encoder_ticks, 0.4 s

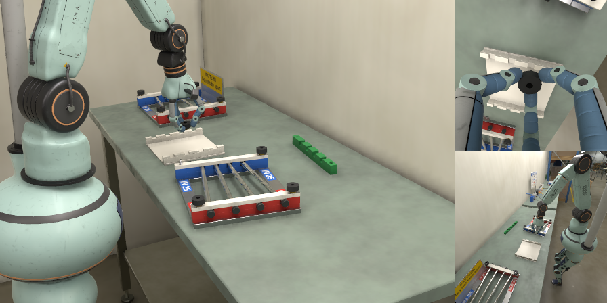R joints -23 10 132 -2 25 -134, 351 156 125, 14 8 -99, -92 37 -10, 23, tips 0 -21 146, 17 9 146, -17 9 146. Torso joints 317. Base. Camera -149 -1251 623, 38 85 -37, 91 -42 -4
1783,2164,3549,2026,2332,525,23,0,-21,146,17,9,146,-17,9,146,317,0,0,2048

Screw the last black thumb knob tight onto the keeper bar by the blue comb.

1903,2106,3629,2021,2397,185,9,0,-13,142,4,2,139,-6,3,140,317,0,0,2048
